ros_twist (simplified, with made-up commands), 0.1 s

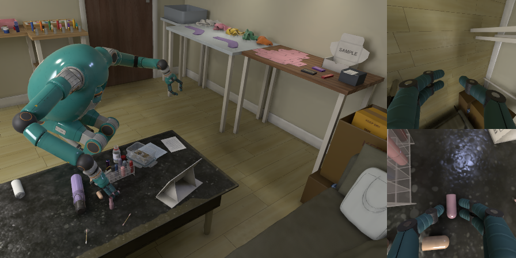R 426 -533 430, 36 24 -90, 71 -69 11, 27, tips 0 -23 145, 12 22 147, -12 22 146. L 560 414 575, 47 19 -86, 67 56 48, 27, tips 0 23 145, 12 -21 146, -12 -21 146. Base. Camera 895 -1522 1438, -9 85 -51, 99 14 6

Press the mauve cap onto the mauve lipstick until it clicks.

right_twist: {linear: {x: -0.006, y: -0.002, z: -0.013}, angular: {x: 0.00, y: 0.00, z: 0.00}}
right_gripper: {position: 0.027}
right_thumb: {thumb_x: 0.000, thumb_y: 0.000, thumb_z: 0.000}
right_index: {index_x: 0.000, index_y: 0.000, index_z: 0.000}
right_middle: {middle_x: 0.000, middle_y: 0.000, middle_z: 0.000}
left_twist: {linear: {x: 0.000, y: 0.000, z: 0.000}, angular: {x: 0.00, y: 0.00, z: 0.00}}
left_gripper: {position: 0.028}
left_thumb: {thumb_x: 0.000, thumb_y: 0.000, thumb_z: 0.000}
left_index: {index_x: 0.000, index_y: 0.000, index_z: 0.000}
left_middle: {middle_x: 0.000, middle_y: 0.000, middle_z: 0.000}
cmd_vel: {linear: {x: 0.000, y: 0.000}, angular: {z: 0.00}}
